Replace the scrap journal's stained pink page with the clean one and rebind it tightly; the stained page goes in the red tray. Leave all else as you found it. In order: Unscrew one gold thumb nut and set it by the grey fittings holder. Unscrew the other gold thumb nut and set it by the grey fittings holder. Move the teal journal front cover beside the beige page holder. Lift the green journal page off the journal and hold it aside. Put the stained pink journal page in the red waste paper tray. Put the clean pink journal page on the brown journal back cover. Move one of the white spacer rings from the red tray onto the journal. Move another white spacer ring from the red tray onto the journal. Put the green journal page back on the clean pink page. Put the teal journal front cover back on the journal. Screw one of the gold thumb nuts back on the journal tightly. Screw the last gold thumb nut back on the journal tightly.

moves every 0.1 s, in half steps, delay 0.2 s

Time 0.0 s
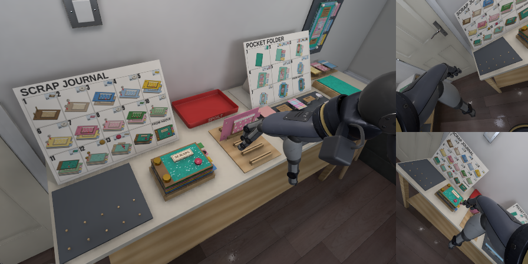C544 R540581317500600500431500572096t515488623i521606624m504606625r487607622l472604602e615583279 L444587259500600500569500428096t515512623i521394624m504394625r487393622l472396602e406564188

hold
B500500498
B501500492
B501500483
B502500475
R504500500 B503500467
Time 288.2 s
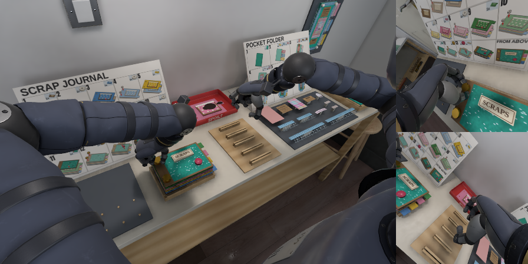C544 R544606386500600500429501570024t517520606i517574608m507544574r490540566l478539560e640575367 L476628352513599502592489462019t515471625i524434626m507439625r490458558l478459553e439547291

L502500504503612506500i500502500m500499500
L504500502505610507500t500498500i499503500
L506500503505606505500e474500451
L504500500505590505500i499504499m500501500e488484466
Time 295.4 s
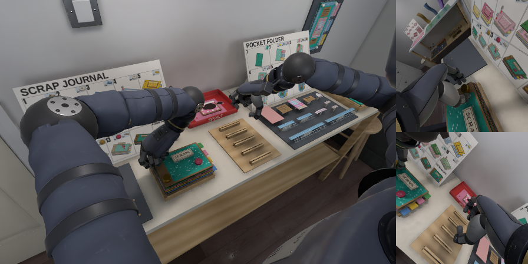C544 R544606386500600500429501570024t517520606i517574608m507544574r490540566l478539560e640575367 L476629353500600500584500554025t515473624i524434626m506432625r490460566l479461560e454554307

Lt500501500m500504501
Lt500495499i500503499m500501500
Lt501490498i499504499m500501499r500500497l500500498
Lt501493499i499503499m500500499l501500497
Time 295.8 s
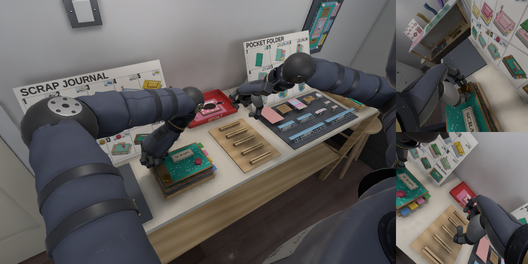C544 R544606386500600500429501570024t517520606i517574608m507544574r490540566l478539560e640575367 L476629353500600500584500554021t515473624i524438626m506436626r490460566l479461560e454555307

Lt501493499i499504499m500501499r500500497
Lr500500497l501500497
Lt500493498i500505498m500502499r500500497
Lt501492498l500500498
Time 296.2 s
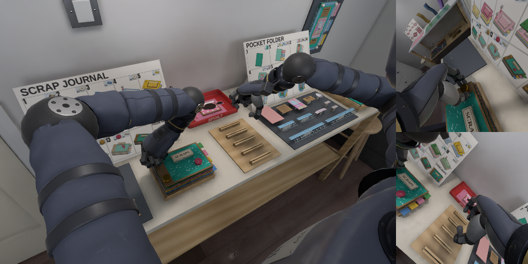C544 R544606386500600500429501570024t517520606i517574608m507544574r490540566l478539560e640575367 L476629353500600500584500554019t515471625i524438626m506436624r490460563l479461556e454555307

Lr500500497l500499498
Lt501491498i499505499
L500498500500520500500t501490498i499506499m500503500r500499497l500499498
L500498500500560500500l500499498
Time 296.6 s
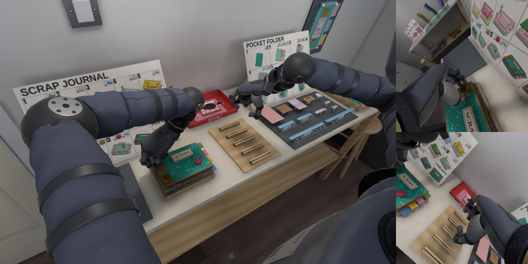C544 R544606386500600500429501570024t517520606i517574608m507544574r490540566l478539560e640575367 L476629353500600500584500554019t515471624i524438625m506437624r490460559l479460554e454555307

L498498500500592500500e471466470
L500498498500604500500t501489497i498507498m500503499r500499499l500499499
L500498498500606500500l500499499
L500500500500604498500r500499499e450474444
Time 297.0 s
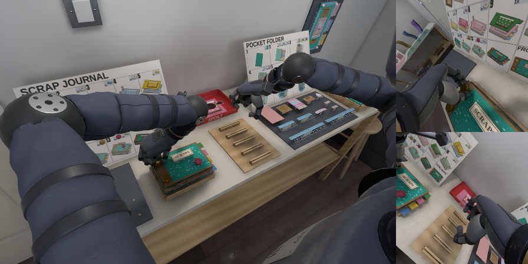C544 R544606386500600500429501570024t517520606i517574608m507544574r490540566l478539560e640575367 L476629353500600499600500499018t515471625i524438626m507437625r490459557l478459552e449549302

L500500500500604498500r499499499
L500498498502606498500e442488427
L500500498502606498500
L500500500500604500500e451494424
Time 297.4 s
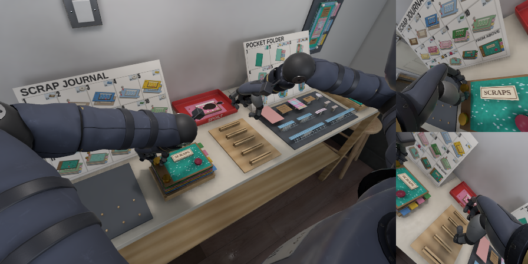C544 R544606386500600500429501570024t517520606i517574608m507544574r490540566l478539560e640575367 L476629353500600499570499429018t516470624i524438626m507437625r490458556l478458551e438545289

L500500500500602500500
L502500498500598498500e476484445
L502500498500588496500e498464469
L500500498500570498500t500489497i499509497m499504498r500499499
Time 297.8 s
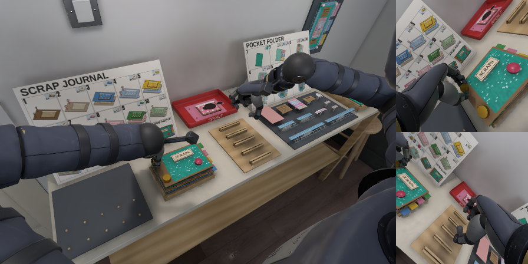C544 R544606386500600500429501570024t517520606i517574608m507544574r490540566l478539560e640575367 L476629353499600499502499400018t515470624i523438626m507437625r490458556l478458551e430543275

L500500498500552498500m499505498
L500500500500542498500t500488497m500506498e497506496
L500500502500540498500e475548487
L500500500500544500500t501487496e464580482
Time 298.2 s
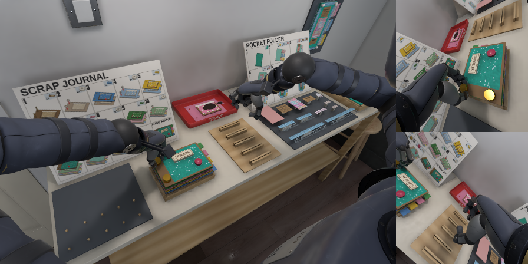C544 R544606386500600500429501571024t517520606i517574608m507544574r490540566l478539560e640575367 L477629353500600500460500408017t514470624i524438625m506437625r490457556l478458551e431538273

L500498500500554500500e466600484
L500498498500562500500t501487496i499507498m500504498e477608493
L500498498500570498500e491604509
L500500498500584500500
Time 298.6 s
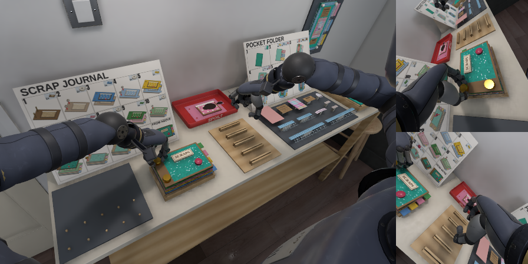C544 R544606386501600500429501570024t517520606i517574608m507544574r490540566l478539560e640575367 L477629353500600500429500430017t514470624i524439625m506437625r490457556l478458551e424558270

L500500498500598500500
L502500498500604500500
L502500498500606500500
L502500498500606500500e556508585
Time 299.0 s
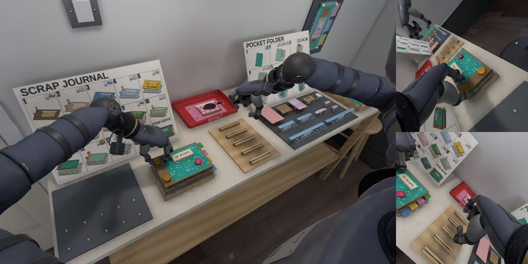C544 R544606386501600500429501570024t517520606i517574608m507544574r490540566l478539560e640575367 L476629353500600500401500490017t514470624i524439626m506437624r490457556l478458551e428571280

L500500498500606502500e562490584
L500498498500606502500
L500498498500608502500e568486573
L500500498500608502500
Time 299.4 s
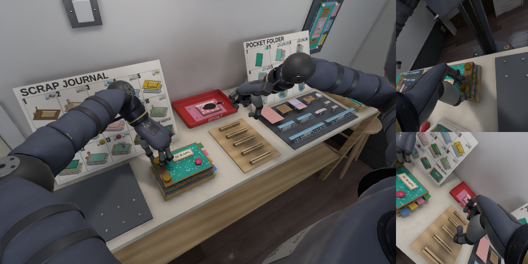C544 R544606386501600500429501570024t517520606i517574608m507544574r490540566l478539560e640575367 L476629353501600500422501562017t515470624i524439625m506437624r490457556l478458551e441571297

L500500498500606504500
L500500498502606504500e542480535
L500500498502600502500e533458524
L498498498500564502500
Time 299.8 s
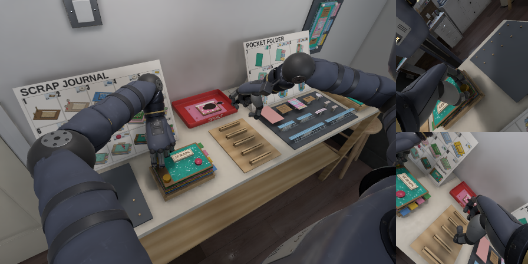C544 R544606386501600500429501570024t517520606i517574608m507544574r490540566l478539560e640574367 L477629353501600500488500599017t517471624i524439625m506438624r490457556l478458551e452568307

hold
hold
hold
L500500498500498502500t498489497i499505498m500502499
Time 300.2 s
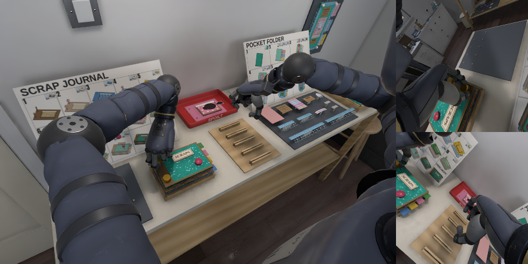C544 R544606386501600500429501570024t517520606i517574608m507544574r490540566l478539560e640575367 L477629353501600500516500599017t517471624i524439625m506438624r490457556l478458551e454565308

L500500498500492502500t499496499i500502499m500501499
L498500498502478502500t500501500i500499500m500499500
L498500498502460502500t500502500i500498500m500498500e491502495
L498500498500430502500t501503500i500497500m500496500
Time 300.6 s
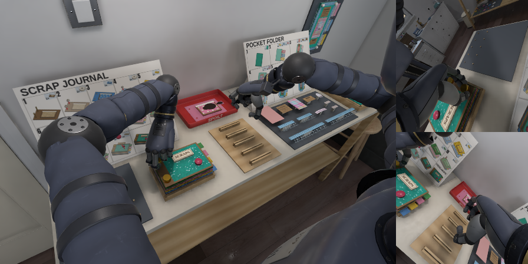C544 R544606386500600500429501570024t517520606i517574608m507544574r490540566l478539560e640575367 L477629353501600499509500600019t516472624i525438625m506438624r490457556l478458551e454565308

L496500500500404502500t501503500i500496500m500495500e467512476
L496502500500392502500t500504500i500493500m500495501r500502504l500502504
L496500500500390502500t499503500i499494500r500501504l500501503e440506448
L498500500500390500500t498501500m500498501r500502507l501502506
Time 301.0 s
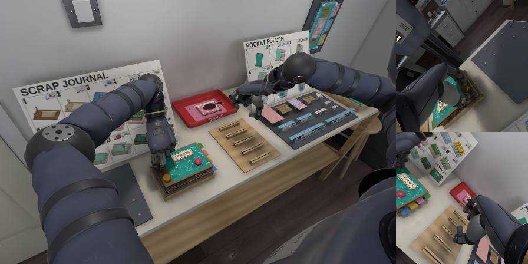C544 R544606386500600500429501570024t517520606i517574608m507544574r490540566l478539560e640575367 L477629353500600500449501586028t517476625i524434625m506433624r490458556l478459551e447568303

Re502500500 L500500500502388500500l501500503e430496425
L498500500502388500500t499499500r500500504l500500503
L498500498500390500500m500499500r500500502l500500502e438482410
L498500500500390500500r500500502
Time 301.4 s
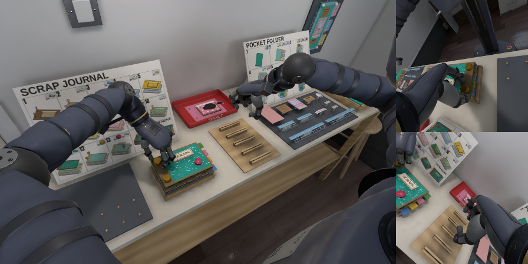C544 R544606386500600500429501570024t517520606i517574608m507544574r490540566l478539560e640575367 L477629353500600499402500522032t515477624i524430625m506431625r490459563l478460557e434567288

L500500500502390500500
L500500500502400500500r500500502l501500501e473452436
L500500500502412500500
L500500500502424500500e508418485
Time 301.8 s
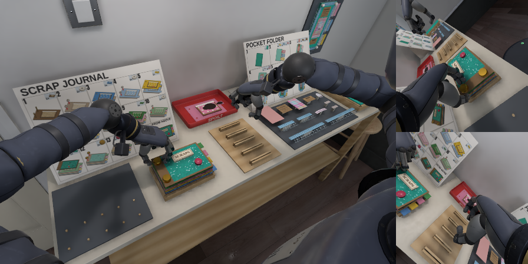C544 R544606386500600500429501570024t517520606i517574608m507544574r490540566l478539560e640575367 L477629353500600499415499447032t515477624i524430625m506430625r490459565l478460558e425560273

L502500500502438500500l500501501
L500500500500450500500
L500500498500454500500e527440513
L500500498500456500500e515470508
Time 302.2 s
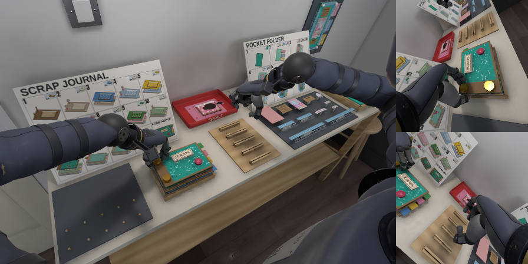C544 R544606386500600500429501570024t517520606i517574608m507544574r490540566l478539560e640574367 L477629353500600500449500414032t515477624i524430625m506430625r490459566l479461560e429544272

L502500498498450500500e494516499
L500500502498438500500e477556493
L496500503502426500500e478578501
L496500503502416502500e491568521
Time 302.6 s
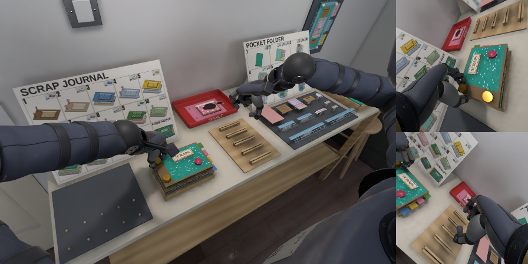C544 R544606386500600500429501570024t517520606i517574608m507544574r490540566l478539560e640574367 L477629353500600499484499401032t515477624i524430625m506430625r490459566l479461560e428545272

L498500502500402502500
L502500502500394500500e537514575
L502500502500390500500
L502500500498390502500e560504588
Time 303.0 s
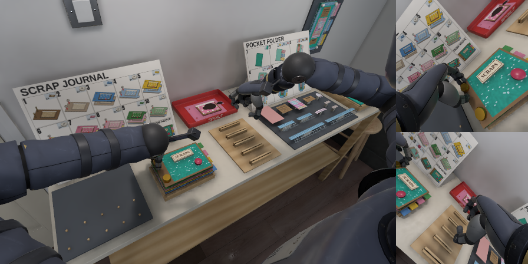C544 R544606386501600500429501570024t517520606i517574608m507544574r490540566l478539560e640574367 L476629353501600500551499414032t515477624i523430625m506430625r490459566l479461560e430555281

L500500498498390502500e568498585
L500500500498390502500
L502500498498390502500e561504562
L502502498498390500500e558504553
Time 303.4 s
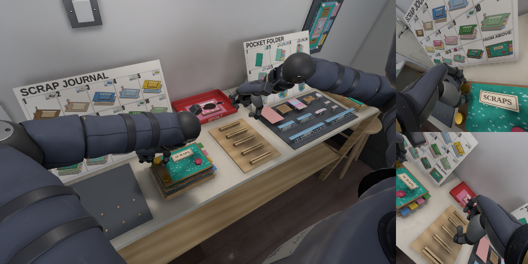C544 R544606386501600500429501570024t517520606i517574608m507544574r490540566l478539560e640574367 L476629353501600501597500477032t515477624i523430625m506430625r490459566l479461560e442556297

L500500498498390500500e555496545
L500500498498414500500e545486532
L500500500498458502500
hold
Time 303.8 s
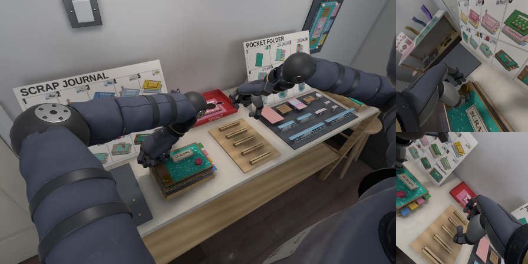C544 R544606386501600500429501570024t517520606i517574608m507544574r490540566l478539560e640574367 L476629353500600500587500549032t514477624i524430625m506430625r490459566l479461560e453555306

L500500500
L500500500500500498500
Lt500494500i500505500m500504500
L500498500
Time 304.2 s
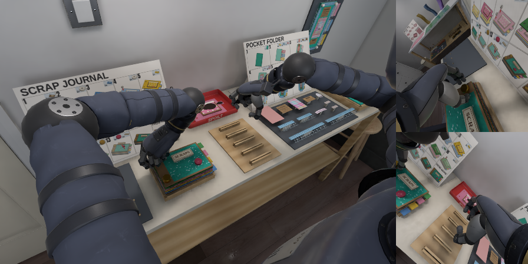C544 R544606386500600500429501570024t517520606i517574608m507544574r490540566l478539560e640574367 L476629353500600500584500554032t515477624i524430625m506430625r490459566l479461560e454555307

Li500505500m500504500
Lt500498500i500505500m500504500
Li500501500m500499500
Lt501494498i500502499m500501499r500500499l500499499
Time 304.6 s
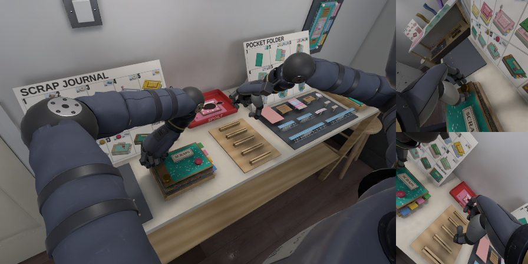C544 R544606386500600500429501570024t517520606i517574608m507544574r490540566l478539560e640574367 L477629353500600500584500554023t515472625i524436625m506435625r490459566l479461560e454555307

Lt501488497i499503499m500503499r500500497l501500497
Lt502485495i499505498m500506498
Lt501487496i499506498r500500497l501499497
Lt501486496i499507498r500500497l501500497
hold
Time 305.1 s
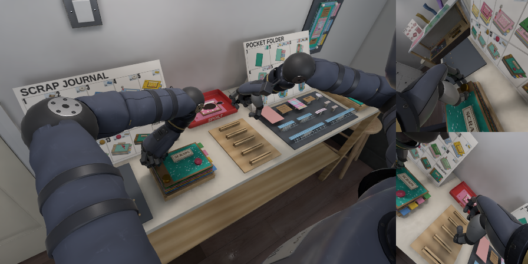C544 R544606386500600500429501571024t517520606i517574608m507544574r490540566l478539560e640574367 L477629353500600500584500554019t515470624i523436625m507437624r490460564l479461557e454555307

Lr500500497l500500498
Lr500500497l500500498
hold
L498498498500522500500t502487496r500499497l500499498
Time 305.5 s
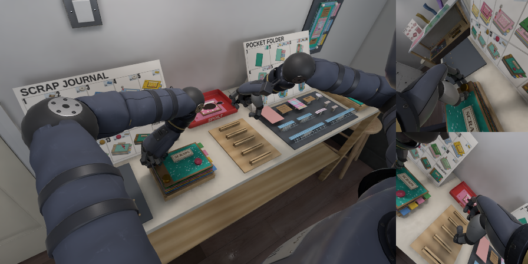C544 R544606386500600500429501571024t517520606i517574608m507544574r490540566l478539560e640574367 L477629353500600500584500554018t514470624i523437625m507437624r490460560l479461554e454555307

L498498500500564500500e486474484
L498498500502594500500
L498498498502604500500
L500498498500606500500m499504499r500499499l500499499e459470455
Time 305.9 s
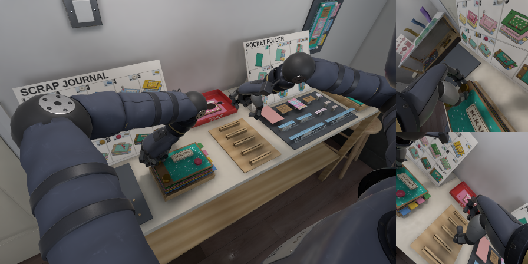C544 R544606386500600500429501570024t517520606i517574608m507544574r490540566l478539560e640574367 L476629353500600500599500517018t515470624i523436625m507437624r490459557l479460552e451551304

L500498500500606500500
L500498500500606500500e445478435
L500498500502606500500t500488497r499499499
L500498500502604498500e445492421
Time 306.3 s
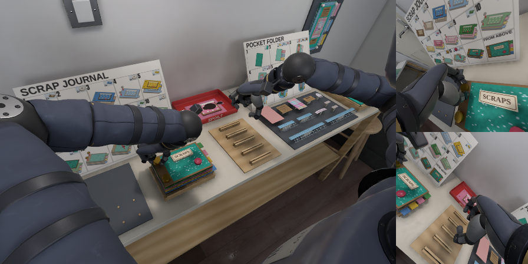C544 R544606386500600500429501570024t517520606i517574608m507544574r490540566l478539560e640574367 L476629353500600499582499442018t515469624i523436625m506437624r490458557l478459551e441546292

L502498500500604498500
L502498500500602498500e462494431
L502500498500598498500
L502500498500588498500e499462472
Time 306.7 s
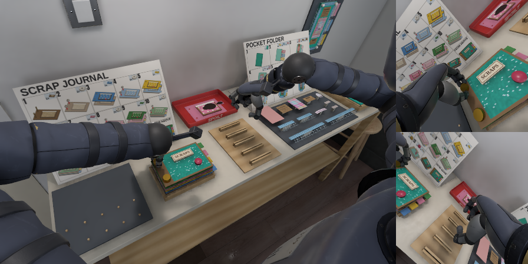C544 R544606386500600500429501570024t517520606i517574608m507544574r490540566l478539560e640574367 L476629353500600499519499402018t515469624i523436625m505437624r490457556l478459551e431544277

L502498498500568498500
L500498500500550498500
L500498500500542500500e493510495
L502498500502542500500e472552484
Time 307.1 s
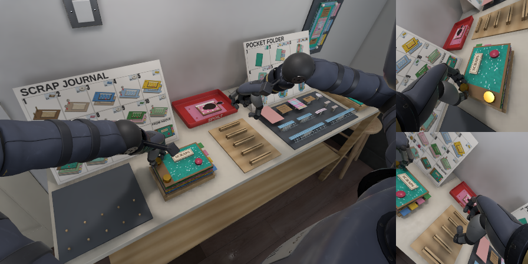C544 R544606386501600500429501571024t517520606i517574608m507544574r490540566l478539560e640574367 L476629353500600499467499406018t514469624i523436625m505437625r490457556l478459551e432537274

L502500500502548500500e462584479
L502500500500558500500e466606484
L502498500500566500500e477610493
L502498500500574498500e491602507
